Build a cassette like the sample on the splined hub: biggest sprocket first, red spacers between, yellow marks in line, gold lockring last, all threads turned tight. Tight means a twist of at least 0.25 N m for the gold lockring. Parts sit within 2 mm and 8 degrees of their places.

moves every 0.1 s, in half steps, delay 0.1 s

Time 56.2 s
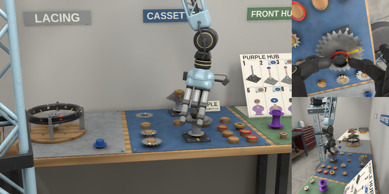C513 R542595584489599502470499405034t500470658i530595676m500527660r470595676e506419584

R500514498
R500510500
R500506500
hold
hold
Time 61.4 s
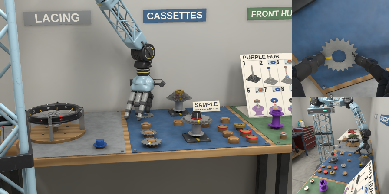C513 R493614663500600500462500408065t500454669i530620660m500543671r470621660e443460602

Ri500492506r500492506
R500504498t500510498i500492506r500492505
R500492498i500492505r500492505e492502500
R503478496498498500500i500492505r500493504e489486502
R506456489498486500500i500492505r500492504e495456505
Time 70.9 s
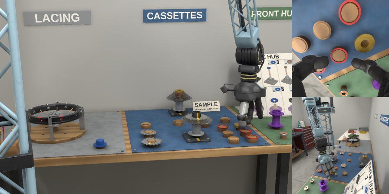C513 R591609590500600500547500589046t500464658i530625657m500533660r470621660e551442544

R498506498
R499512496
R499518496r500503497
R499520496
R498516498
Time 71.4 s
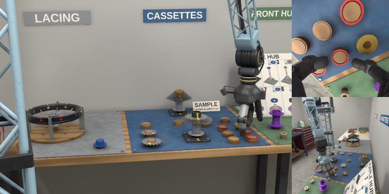C513 R591612590500600500547500589046t500464658i530625657m500534660r470620661e551445544

R500510500r500503497
hold
Rr500503497
Rr500506494
hold
Rt500501499m500499500
Rt500504499m500495500
Rt500508499m500492500
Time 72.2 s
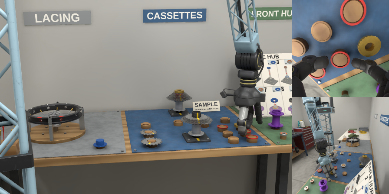C513 R591614590500600500546500589046t500464658i530625657m500533660r470619662e551446544

Rt500510500m500490500
Rt500505500m500495500
Rt500499500m500499500
Rt500501498i500499501m500496498r500505496
Rt500503498i500495505m500492497r500501499
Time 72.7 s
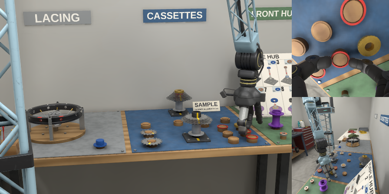C513 R591614590500600500547500589034t500469658i530625657m500527660r470619662e551446544

Rt500502498i500493506m500496498r500498501
Rt500504498i500493506m500494498r500496503
Rt500505498i500493505m500493498r500498502
Ri500494505r500499500
Rt500506498i500494504m500492497r500499500
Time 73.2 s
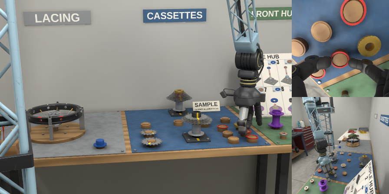C513 R591614590500600500547500589034t500469658i530615665m500526660r470613666e551446544

R500498500i500493505m500491497r500497502
R500486500t500507497i500495503m500490496r500492505
R500470500i500493504r500492505
R502442500i500494503r500492505
R498422500i500493504r500493504
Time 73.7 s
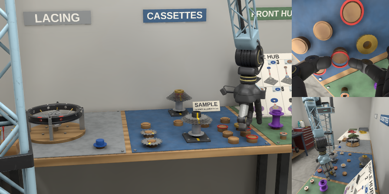C513 R591608590500600500546500589034t500469658i530605671m500526660r470605672e551440544

R486408497i500493504r500494503
R464412495
R430438491500500502500
R401470487i500497501r500497501
R385490486
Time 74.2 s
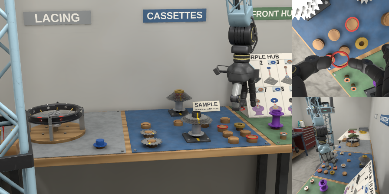C513 R578590588500600500547499588034t500469658i530598675m500526660r470598675e546418547

R383490486r500497501
R385490484i500498501r500498501
R391490486
R407494489
R425498490
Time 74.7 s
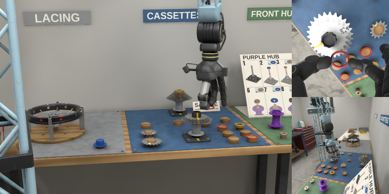C513 R549588584500600500547499588034t500469658i530595676m500526660r470595676e533407559

R450508493
R474516495
R490514498
hold
hold
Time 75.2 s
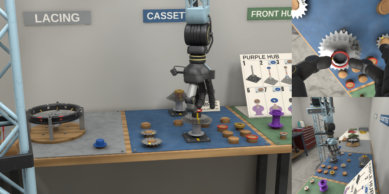C513 R542590584500600500547500588034t500469658i530595676m500526660r470595676e529408563

hold
R500502498
R502504498
R500506500
R500508500
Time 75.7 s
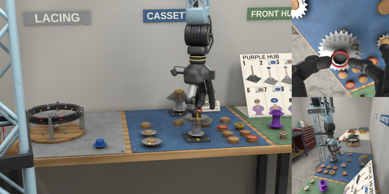C513 R543591584500600500547500588034t500469658i530595676m500526660r470595676e530409563

hold
R502504500
R500502500
R498502498
hold
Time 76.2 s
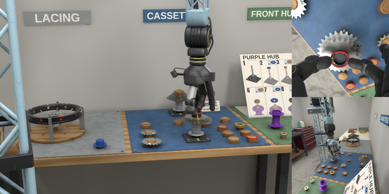C513 R542592583500600500547500588034t500469658i530595676m500526660r470595676e530410564

hold
R500506500
R500512500
R500516500
R500516500
R500514500
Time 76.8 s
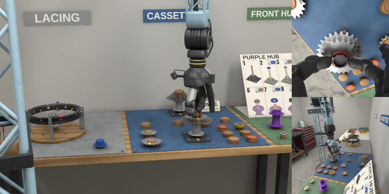C513 R543594584500600500547500588034t500469658i530595676m500526660r470595676e530413564

R500510500
hold
hold
R500500500t500505498m500492497
Rt500502499m500497499
R500498500t500499500m500501500
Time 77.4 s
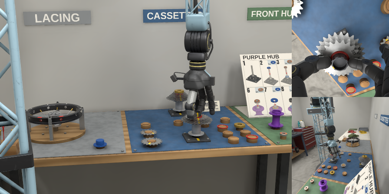C513 R543596584500600500547500588034t500469658i530595676m500526660r470595676e530414565

R500496498
R500486498t500498500
R500474500i500502499m500502500r500502499
R500456500t500495500i500510495m500505500r500510495
R500446500i500517491m500507500r500517491
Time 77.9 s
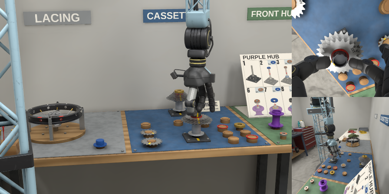C513 R542591584500600500547500588038t500467658i530597675m500529660r470597675e529409563

R500452500i500518489r500519488
R500468500i500515490m500503500r500516489
R500484500i500511491r500514490
Ri500510492r500510492
Ri500507494
